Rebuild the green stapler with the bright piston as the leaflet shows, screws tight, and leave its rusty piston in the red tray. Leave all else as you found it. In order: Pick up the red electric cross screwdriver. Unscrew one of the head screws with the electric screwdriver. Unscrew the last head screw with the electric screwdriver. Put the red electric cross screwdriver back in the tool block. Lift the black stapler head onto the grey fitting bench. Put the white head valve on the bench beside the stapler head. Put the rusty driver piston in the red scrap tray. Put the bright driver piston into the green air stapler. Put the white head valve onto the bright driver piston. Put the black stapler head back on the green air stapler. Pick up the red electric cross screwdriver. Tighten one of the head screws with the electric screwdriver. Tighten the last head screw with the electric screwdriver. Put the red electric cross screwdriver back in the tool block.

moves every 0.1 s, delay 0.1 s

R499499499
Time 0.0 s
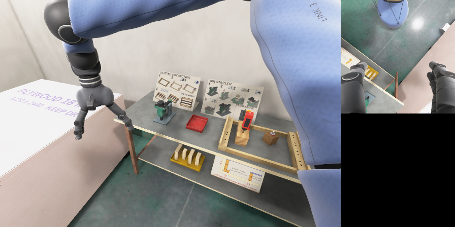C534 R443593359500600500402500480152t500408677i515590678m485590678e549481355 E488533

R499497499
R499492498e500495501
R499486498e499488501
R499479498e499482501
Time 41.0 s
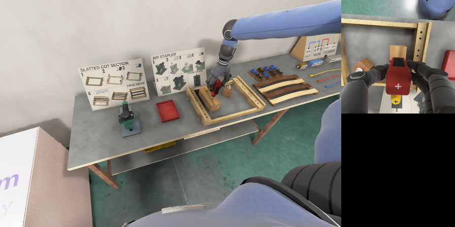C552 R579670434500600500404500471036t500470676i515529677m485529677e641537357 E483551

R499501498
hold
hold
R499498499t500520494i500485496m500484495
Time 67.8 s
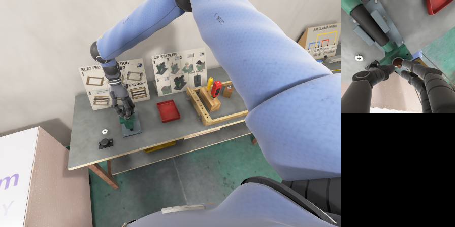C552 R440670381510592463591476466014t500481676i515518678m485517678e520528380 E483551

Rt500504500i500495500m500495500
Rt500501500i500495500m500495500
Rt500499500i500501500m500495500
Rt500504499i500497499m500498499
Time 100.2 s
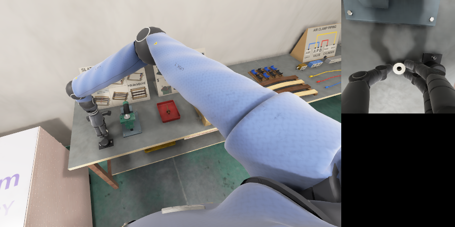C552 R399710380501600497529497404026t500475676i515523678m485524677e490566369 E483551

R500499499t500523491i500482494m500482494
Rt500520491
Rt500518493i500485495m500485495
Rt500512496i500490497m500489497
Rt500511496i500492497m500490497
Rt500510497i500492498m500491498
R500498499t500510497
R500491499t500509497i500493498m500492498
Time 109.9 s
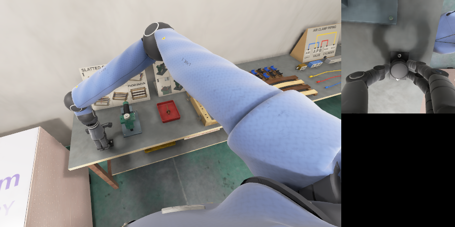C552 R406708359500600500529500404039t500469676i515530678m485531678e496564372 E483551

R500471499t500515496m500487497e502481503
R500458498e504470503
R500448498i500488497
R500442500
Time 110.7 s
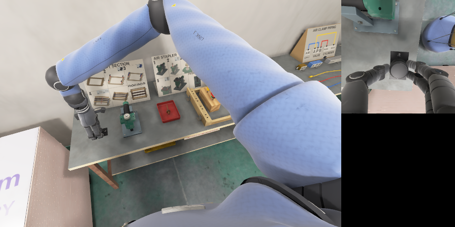C552 R407674359499600500529501404039t500469676i515530678m485530678e503540375 E483551

R531463519
R540476525
R546490529
R546496531
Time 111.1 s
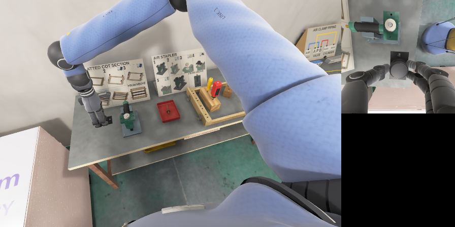C552 R419657367499600500529501404039t500469676i515530678m485530678e518526379 E483551

R543500528500500499500e538496508
R537502524
R525505515
R514508508
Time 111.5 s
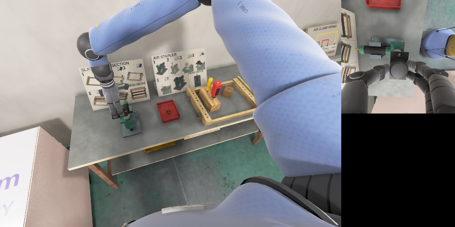C552 R437657379500600500529500404039t500469676i515530678m485530678e535524382 E483551

R505509503
R501507501
R499504499
hold
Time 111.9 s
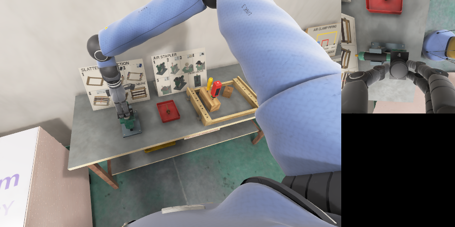C552 R441661382500600500529500404039t500469676i515530678m485530678e538527383 E483551

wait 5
R499499498
hold
hold
hold
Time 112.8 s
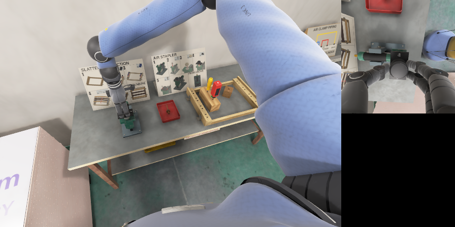C552 R441662382500600500529500404039t500469676i515530678m485530678e538527383 E483551

R500500499
R501502500499499500500
R501503500
R500504499
R500504498
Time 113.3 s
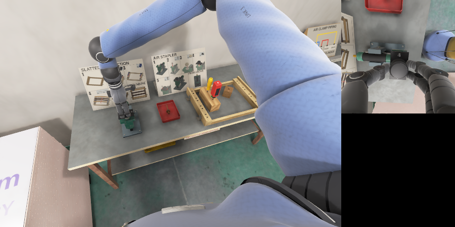C552 R442663382500600499530499405039t500469676i515530678m485530678e538528384 E483551

R499504499
R499503499
R500503498
R500504498
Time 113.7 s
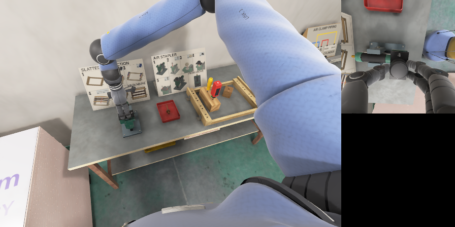C552 R442665382500600499530499405039t500469676i515530678m485530678e538530384 E483551

R500504499
R499504499
R499504499
R499504498
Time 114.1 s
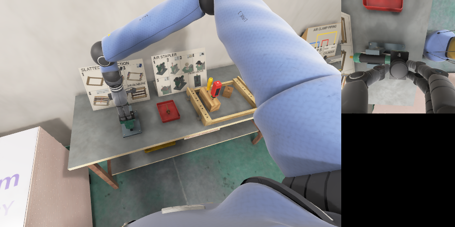C552 R442668382500600499530499405039t500469676i515530678m485530678e537531384 E483551

R499503499
R499502499
hold
hold
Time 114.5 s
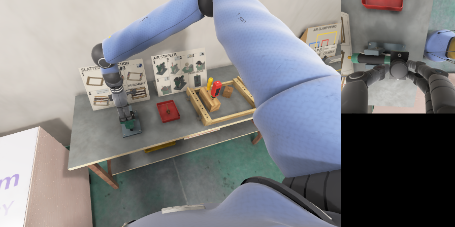C552 R442670382500600499530499405039t500469676i515530678m485530678e537533384 E483551

hold
R499499499
R499500499
R499501498
R499501498
hold
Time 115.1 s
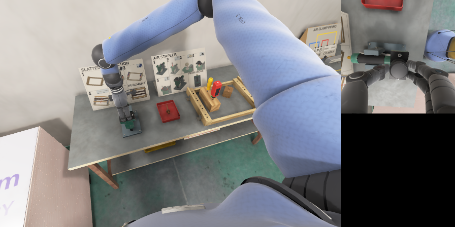C552 R441670382500600499530499405039t500469676i515530678m485530678e537533384 E483551

R499499499
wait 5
R500499498
Rt500511497i500492498m500491498
R500498498t500504499i500497499m500497499
Rt500499500i500501500m500501500
Rt500498500i500502500m500502500
R499497499t500497500i500503500m500503500
R499489499t500496500i500504500m500504500
R499480499t500494500i500506500m500506500
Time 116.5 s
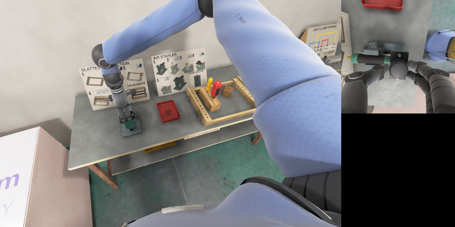C552 R442670382500600499530499405044t500466676i515532678m485533678e537533384 E483551

R501466499
R505455499500501500500i500504500
R514450504500504500500t500498500m500502500e521469496
R525455509499507499500
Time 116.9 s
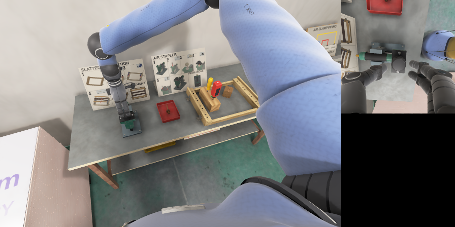C552 R443657382499600500530500405055t500461676i515538678m485538678e541525383 E483551

R537466514499511499500
R546478517500515500500
R551490519500517499500
R551496520500519499500e548503499
